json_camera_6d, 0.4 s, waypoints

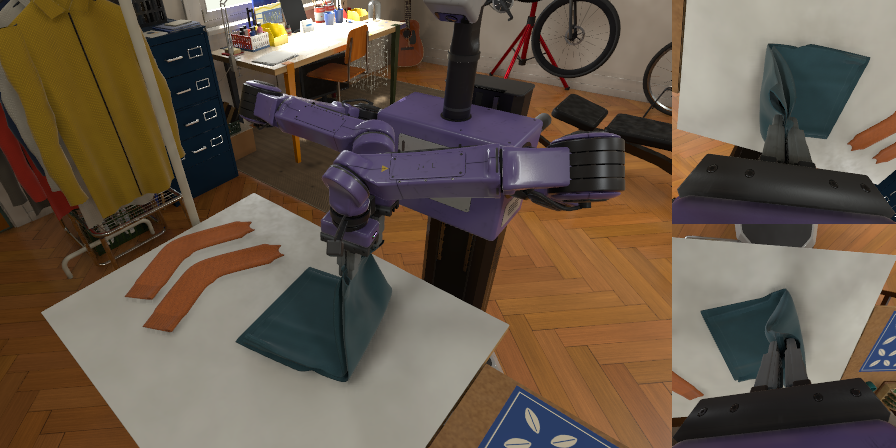R 80 31 901, 4 88 48, 88 20 -44, 11. L 24 88 811, 0 77 64, -88 -30 36, 8. Base. Camera 1567, -5 -80 -60
{"right": {"position": [0.080, 0.031, 0.901], "rotation": [0.481, -0.435, 0.761, 0.876, 0.201, -0.439], "gripper": 0.011}, "left": {"position": [0.024, 0.088, 0.811], "rotation": [-0.470, 0.562, -0.681, -0.883, -0.300, 0.362], "gripper": 0.008}, "base": [0.000, 0.000, 0.000]}

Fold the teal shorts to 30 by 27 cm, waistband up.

{"right": {"position": [0.053, 0.046, 0.937], "rotation": [0.472, -0.436, 0.766, 0.877, 0.142, -0.460], "gripper": 0.006}, "left": {"position": [-0.008, 0.107, 0.845], "rotation": [-0.460, 0.544, -0.702, -0.888, -0.263, 0.378], "gripper": 0.006}, "base": [0.000, 0.000, 0.000]}
